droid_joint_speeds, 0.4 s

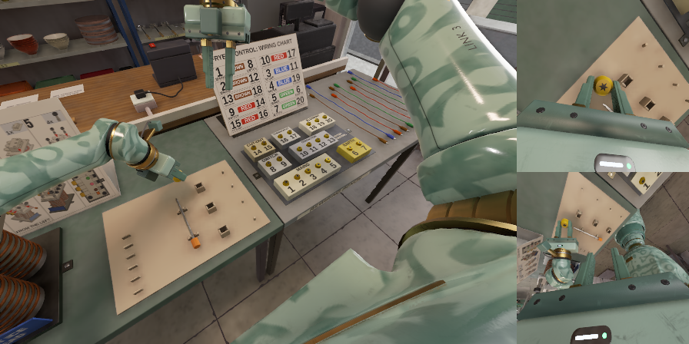R joints 121 32 -101 66 -97 130 35, 532 -195 326, -28 27 -92, -70 -72 0, 30. L joints 94 7 -104 65 -102 61 -17, 594 -42 65, 16 -35 -92, -85 -53 5, 32. Torso joints 294. Base. Camera 149 -43 519, 54 -35 -76, -54 -84 0

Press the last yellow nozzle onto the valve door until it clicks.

[0.00, 0.00, 0.00, 0.00, 0.00, 0.00, 0.00, 0.72, 0.26, 0.53, 0.26, 0.53, 0.28, 0.27, 0.18, 0.99, 0.000, 0.000, 0.000, 0.000]
